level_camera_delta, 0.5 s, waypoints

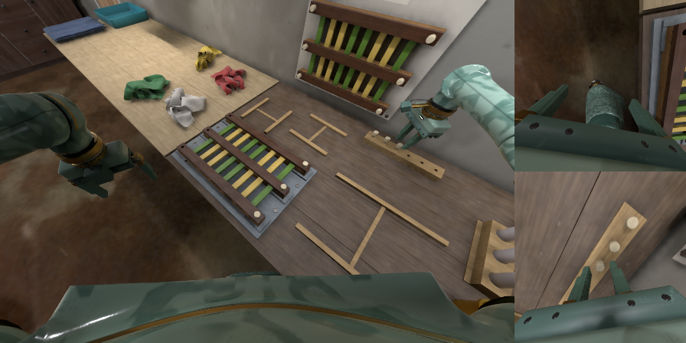R 518 453 418, 0 100 1, -3 -1 100, 34. L -333 390 213, 0 100 0, 91 0 42, 110. Base. Camera 518, 0 84 54, 100 0 0

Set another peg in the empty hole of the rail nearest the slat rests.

R500516500500500500500 L500500500 B500500500
